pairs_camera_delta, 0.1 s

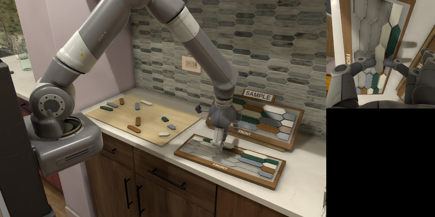R 226 132 1033, 8 85 52, 43 -50 75, 16, tips 0 -24 158, 30 111 167, 0 16 160, -30 110 168. Base. Camera 620, -3 -90 -43

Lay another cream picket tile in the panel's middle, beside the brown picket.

position x=+21 y=+13 z=-17 rotation rx=+0.5 ry=+6.5 rz=+2.6 grip=-15 thumb thumb_x=+0 thumb_y=+2 thumb_z=-1 index index_x=+0 index_y=-1 index_z=+0 middle middle_x=+0 middle_y=-4 middle_z=-2 ring ring_x=+0 ring_y=+0 ring_z=+0 | base forward=+0 left=+0 turn_left=+0.0
